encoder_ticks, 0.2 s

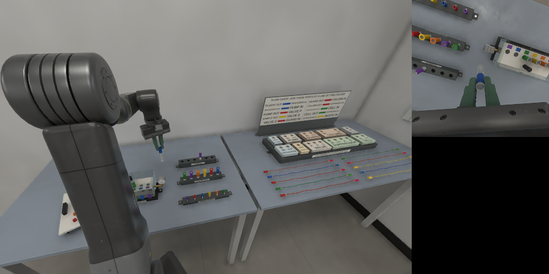R joints 27 26 79 0 75 -20, 460 -280 254, 0 -1 -100, 13 99 -1, 13. Torso joints 431. Base. Camera -103 -60 691, 62 -55 -56, -67 -74 0
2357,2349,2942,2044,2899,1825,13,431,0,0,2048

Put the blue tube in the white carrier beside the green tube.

2285,2320,3001,2047,2871,1895,9,431,0,0,2048
